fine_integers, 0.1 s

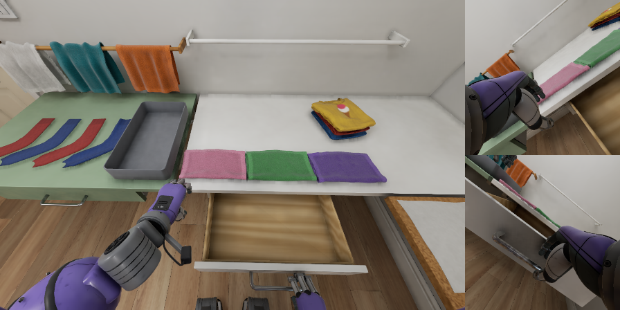R 137 -176 736, 46 1 -89, 89 6 46, 34, tips 15 22 125, 21 71 126, 4 71 125, -12 72 121. L 341 138 882, 32 -2 -95, -94 8 -32, 47, tips 16 -15 125, 21 -78 125, 4 -77 125, -13 -78 122. Base. Head 0 52. Camera 141 0 1356, 62 0 -78, 0 -100 0
13659,-17587,73633,18962,20085,4695,3438,1459,2197,12483,2132,7144,12568,389,7127,12544,-1233,7193,12128,34122,13844,88187,-19646,21284,-3430,4705,1565,-1531,12473,2074,-7755,12517,398,-7718,12493,-1271,-7755,12156,0,0,0,1,9020

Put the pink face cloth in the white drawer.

13720,-17955,74913,18712,20702,4583,3440,1475,2202,12487,2129,7151,12566,387,7120,12547,-1235,7175,12124,34892,14117,88378,-19216,21938,-3362,4709,1547,-1507,12462,2068,-7777,12521,401,-7736,12498,-1271,-7760,12153,-7,1,0,1,9035
